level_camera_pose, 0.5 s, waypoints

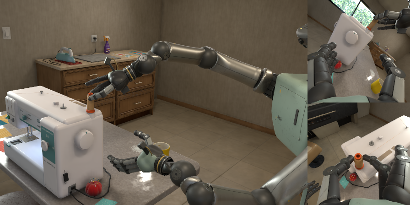R -212 337 1059, -83 50 -23, -27 -1 96, 21, tips 0 -21 145, 23 90 139, 0 17 147, -23 90 139. L -68 465 900, -76 2 65, 55 -53 64, 110, tips 0 64 145, 23 -62 147, 0 -63 147, -23 -63 147. Camera 719, 2 32 95, 100 -5 0
R447584515417550477473499596021t500500500i500500500m500500500r500500500 L483616475424502565555447564110t500500500i500500500m500500500r500500500

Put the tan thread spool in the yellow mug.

R447577515417550477473499596006t500509497i500491505m500486495r500491505 Lt500501500m500499500
